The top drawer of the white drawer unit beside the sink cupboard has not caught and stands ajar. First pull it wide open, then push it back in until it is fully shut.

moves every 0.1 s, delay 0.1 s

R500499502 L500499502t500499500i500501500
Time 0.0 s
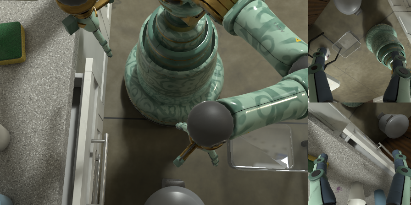C574 R470655325500600500569500428083t500451596i500549597e447624383 L521667275500600500431500572083t500550596i500451597e572648303

L496504502501498502500t500490500i500512500
L488512502502495505500t500488500i500512500
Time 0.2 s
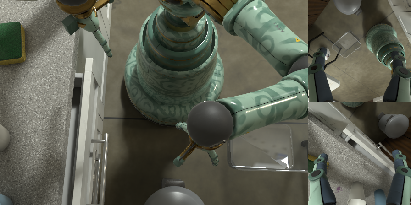C574 R470655325500600500569500428083t500451596i500549597e447624383 L521667275500600500430500572083t500549597i500452597e572648303

L480521502504492509500t500489500i500511500e496513493
L474528502506490512500t500492499i500510499e494520490
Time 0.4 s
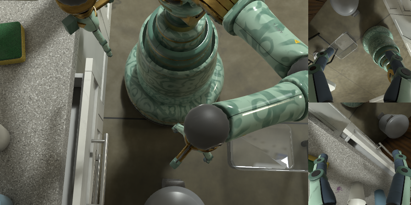C574 R470655325500600500569500428083t500451596i500549597e447624383 L517670275495600502427495568067t500539597i500462597e572649302

L472532502507488513500t500494500i500510500e496519492
L471533502507487513500t500495500i500504500
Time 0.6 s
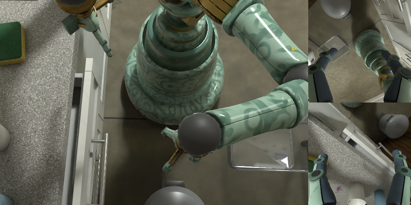C574 R470655325500600500569500428083t500451596i500549597e447624383 L511677275485599506423485562056t500534596i500467597e571653300

L470533502506488513500t500495500i500504500
L470533502506488513500t500502500i500507499
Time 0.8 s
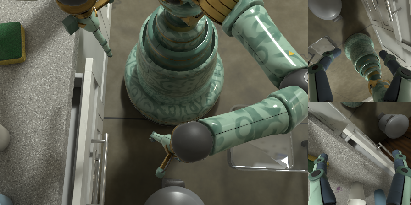C574 R470655325500600500569500428083t500451596i500549597e447624383 L505684275475596509420474553050t500532597i500470597e571656299

L471533502506488514500t500491500i500523495
L471533503507487514500t500498500i500501500
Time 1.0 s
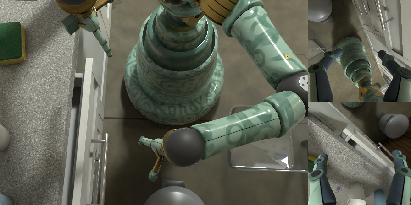C574 R470655325500600500569500428083t500451596i500549597e447624383 L498692275465593511418464545046t500531597i500475596e570658298

L472531503507488513500t500499500i500498501
L473529502506489512500t500501500i500489502
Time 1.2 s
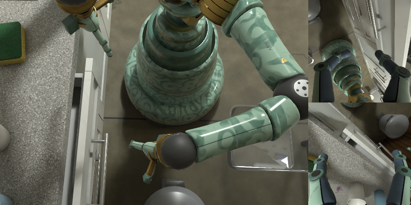C574 R470655325500600500569500428083t500451596i500549597e447624383 L492699275455588512419454535035t500527597i500481596e569660297

L478524502504491510500
L484517502503493508500
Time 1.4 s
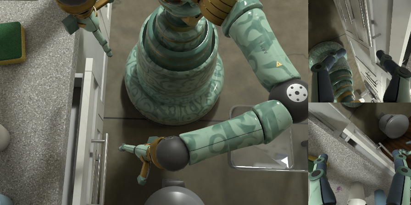C574 R470655325500600500569500428083t500451596i500549597e447624383 L486705275447584512420446527042t500528597i500475597e567662296

L490510502502496505500
hold
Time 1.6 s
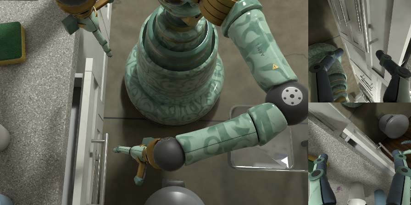C574 R470655325500600500569500428083t500451596i500549597e447624383 L483708275442581511422441522043t500528597i500473597e566663296

hold
hold
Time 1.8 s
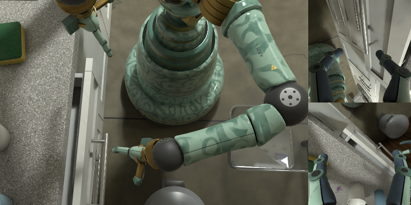C574 R470655325500600500569500428083t500451596i500549597e447624383 L483709275441580511423440521044t500528597i500473597e565663295

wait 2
L500498502
L500497503
hold
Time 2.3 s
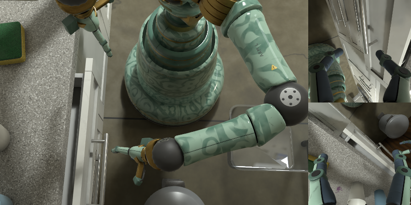C574 R470655325500600500569500428083t500451596i500549597e447624383 L483709275441580511423440521044t500528597i500473597e565663295

hold
L499500501500499500500t500499500i500501500
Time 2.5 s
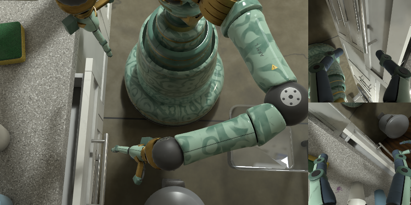C574 R470655325500600500569500428083t500451596i500549597e447624383 L483708276441580511423440522044t500528597i500473597e566663295

L493507502502496503500t500495500i500505500e493498498
L486514503503494507500
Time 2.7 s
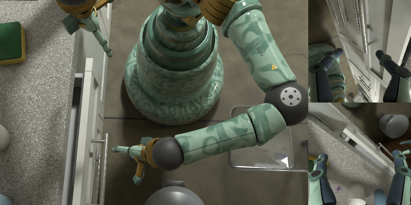C574 R470655325500600500569500428083t500451596i500549597e447624383 L482708275441580510423440521043t500527597i500473597e565663295

L480520503503493508500t500495500i500505500
L477523504504492508500t500494500i500505500
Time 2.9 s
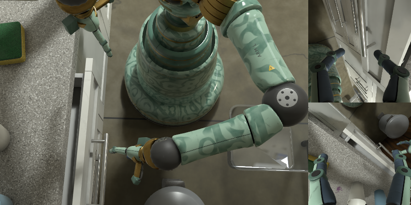C574 R470655325500600500569500428083t500451596i500549597e447624383 L479711276437577510425436516037t500524597i500476597e564663295

L477522504503494506500t500494500i500505500
L480518503501497503500t500494500i500506500
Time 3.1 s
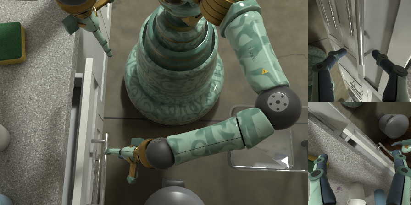C574 R470655325500600500569500428083t500451596i500549597e447624383 L474717276432573508428432510032t500521597i500478597e560665293

L485511503t500494500i500506500
L490506503t500494500i500506500
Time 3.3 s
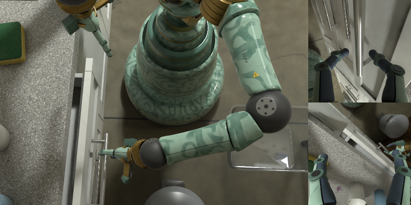C574 R470655325500600500569500428083t500451596i500549597e447624383 L470721276430571507429430508025t500517597i500481597e556666292

L495502502t500494500i500506500
L497500501t500494500i500506500
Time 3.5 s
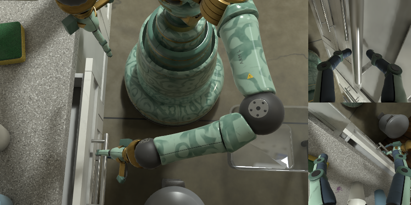C574 R470655325500600500569500428083t500451596i500549597e447624383 L468722277430571507429430508017t500513597i500485597e553666291

Lt500494500i500506500
L500499502t500494500i500506500
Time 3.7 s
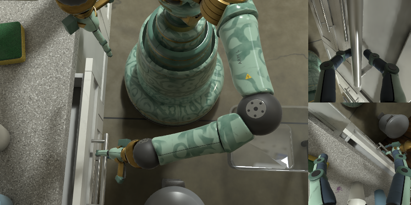C574 R470655325500600500569500428083t500451596i500549597e447624383 L467723276430571507429430508010t500510597i500488597e552667291

Lt500494500i500506500
Li500506499
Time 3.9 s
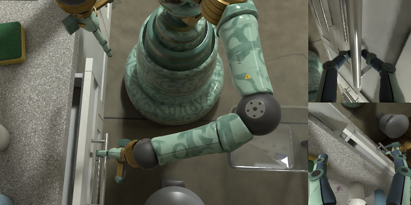C574 R470655325500600500569500428083t500451596i500549597e447624383 L467723276430571507429430508003t500506597i500492597e552667291

L503499501t500496498i500506497
L507499501t500487492i500519489
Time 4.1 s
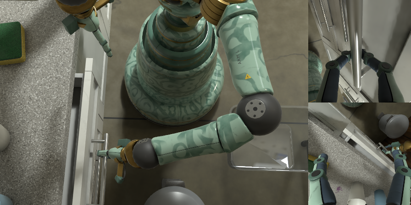C574 R470655325500600500569500428083t500451596i500549597e447624383 L467723276430571507429430508000t500503597i500494597e552667291

L514499501t500484490i500522486
L522498501i500519488
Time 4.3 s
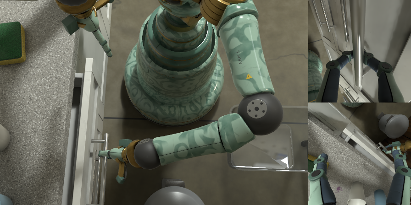C574 R470655325500600500569500428083t500451596i500549597e447624383 L468723276430571507429430508000t500504597i500498596e555667292

L534498501t500475481i500528475
L544498500t500472476i500532467
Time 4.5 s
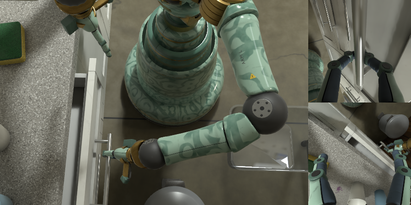C574 R470655325500600500569500428083t500451596i500549597e447624383 L471723276430571507429430508000t500504597i500498596e557667292

L553498500
L559498500
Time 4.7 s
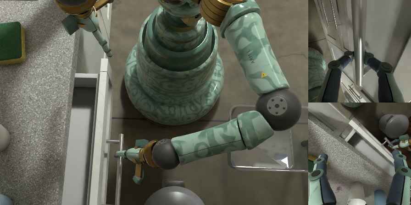C574 R470655325500600500569500428083t500451596i500549597e447624383 L480723276430571507429430508000t500503597i500499595e565669295

L561498500i500531468
L561498500
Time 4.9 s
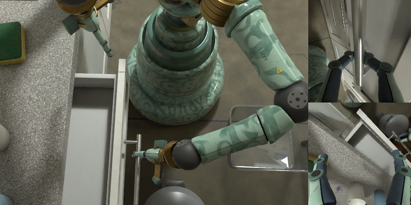C574 R470655325500600500569500428083t500451596i500549597e447624383 L492723276430571507429430508000t500503597i500499595e576671300

L560498500
L560498500
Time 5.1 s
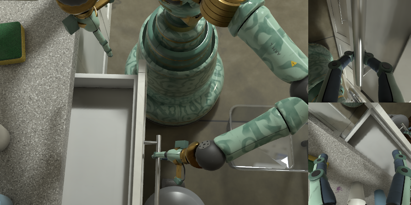C574 R470655325500600500569500428083t500451596i500549597e447624383 L504723276430571507429430508000t500503597i500499595e585673307

L560497500
L561498500
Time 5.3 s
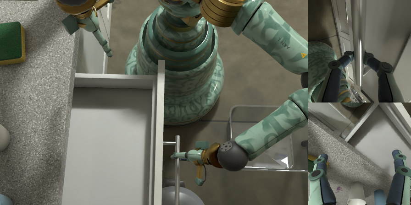C574 R470655325500600500569500428083t500451596i500549597e447624383 L517723276430571507429430508000t500503597i500499595e592676315

L561498500e519509531
L560497500e514509526
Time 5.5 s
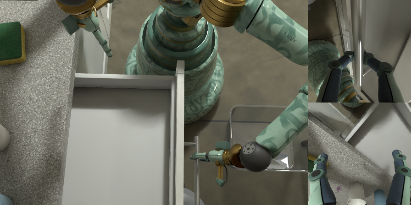C574 R470655325500600500569500428083t500451596i500549597e447624383 L532723275430571507429430508000t500503597i500499595e599678325

L557497500e510505520
L553498500e507504516
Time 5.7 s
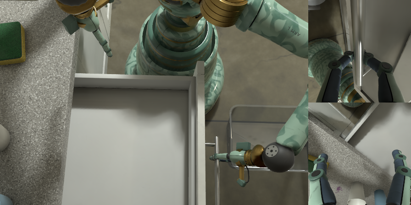C574 R470655325500600500569500428083t500451596i500549597e447624383 L541723275430571507429430508000t500503597i500499595e600679328

L545497501
L536497501
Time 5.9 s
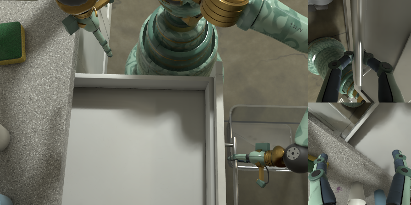C574 R470655325500600500569500428083t500451596i500549597e447624383 L552723275430571507429430508000t500503597i500499595e602680332

L525498501
L516498501
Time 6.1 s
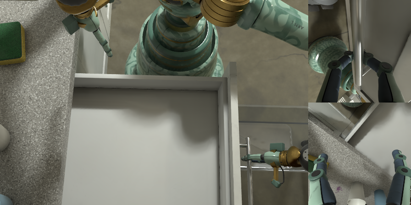C574 R470655325500600500569500428083t500450596i500549597e447624383 L560723275430571507429430508000t500503596i500498595e602680333

hold
L503497502
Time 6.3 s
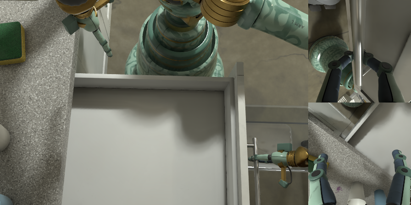C574 R470655325500600500569500428083t500451596i500549597e447624383 L563723275430571507429430508000t500503596i500498595e603680334

hold
hold
L496497501500500501500
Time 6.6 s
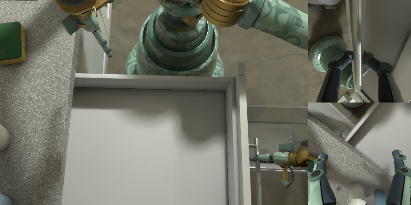C574 R470655325500600500569500428083t500451596i500549597e447624383 L564723275430571507429430508000t500503596i500498595e603680334

L489497501
L483497501
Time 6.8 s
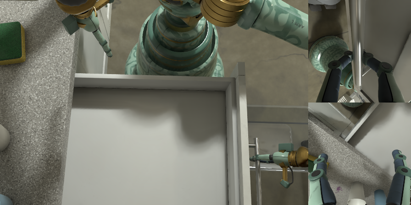C574 R470655325500600500569500428083t500451596i500549597e447624383 L563723275430571507430429508000t500503596i500498595e603680334

L479497501
L470497502t500476479i500534467
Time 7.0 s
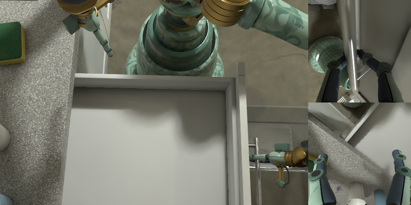C574 R470655325500600500569500428083t500451596i500549597e447624383 L560723275429571507430429507000t500500595i500496596e602680333

L460497502t500480482i500536464
L451497503t500481483
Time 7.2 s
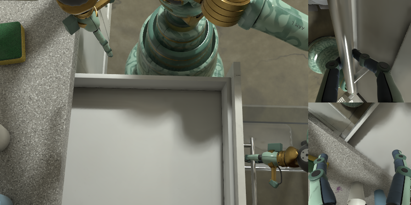C574 R470655325500600500569500428083t500451596i500549597e447624383 L555723275429571507430429507000t500496593i500493597e602680332

L444497503e489497478
L441497503t500483486i500534469e485496473
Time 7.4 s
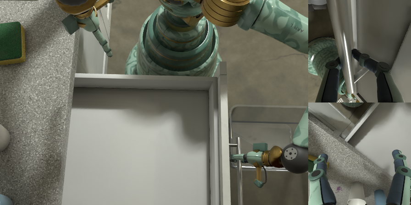C574 R470655325500600500569500428083t500451596i500549597e447624384 L542723275429570507430429507000t500496593i500493597e600679327

L441497503500500500500t500490492i500527481e481494469
L442497503t500497497i500517491
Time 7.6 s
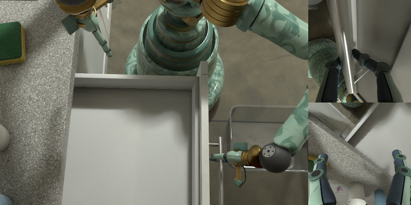C574 R470655325500600500569500428083t500451596i500549597e447624384 L533723275429570507430429507000t500496593i500493597e598678324

L442497503t500503501i500508498
L441497503t500502500i500507498
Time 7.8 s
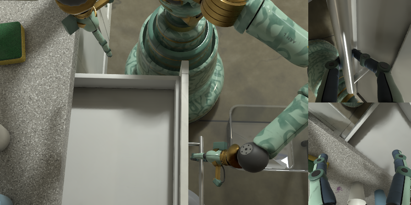C574 R470655325500600500569500428083t500451596i500549597e447624383 L521723276429570508430429507000t500498593i500493597e594677317

L441497503
L441497503t500495497i500516493
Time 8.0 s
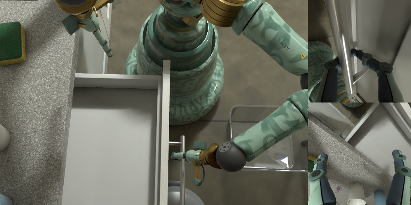C574 R470655325500600500569500428083t500451596i500549597e447624383 L509723276429570508430429507000t500500594i500492598e588674310

L441497503t500486489i500529479
L441497503t500479481i500536464
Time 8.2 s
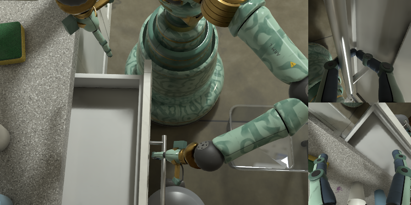C574 R470655325500600500569500428083t500451596i500549597e447624383 L497723276429570508430429507000t500500594i500492598e580672303

L441496504t500486489i500530476e447488476
L441496504t500494496i500521488
